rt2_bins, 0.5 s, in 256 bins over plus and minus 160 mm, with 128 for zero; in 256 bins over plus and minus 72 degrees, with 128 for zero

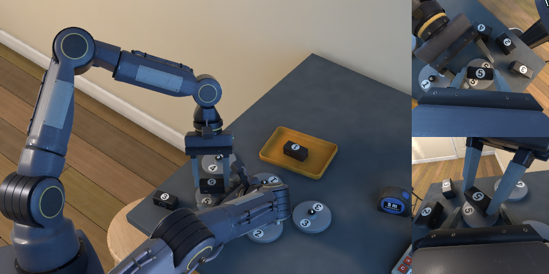R 462 258 887, -49 70 -52, 82 57 0, 89. L 457 268 927, -13 -48 -87, -97 26 0, 59. Camera 357 -824 2162, 7 71 -70, 97 -20 -11

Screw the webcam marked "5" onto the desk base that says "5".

0 128 128 128 128 128 128 87 129 128 128 128 128 106 90
